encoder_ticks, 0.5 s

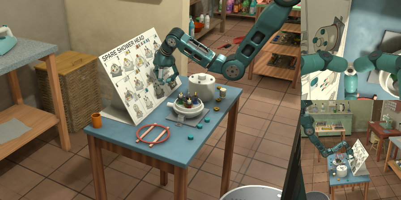R joints 10 21 99 -18 -84 -155, 533 -112 105, -1 0 -100, -78 63 1, 11, tips 0 -14 135, 12 7 135, -12 7 136. Torso joints 730. Base. Camera 318 1232 766, 18 -86 -48, -98 -19 -2
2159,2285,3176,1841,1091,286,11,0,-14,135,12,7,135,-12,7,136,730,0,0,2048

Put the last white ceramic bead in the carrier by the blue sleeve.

2160,2289,3166,1844,1096,281,0,0,-10,133,6,4,132,-6,3,132,730,-115,0,2049
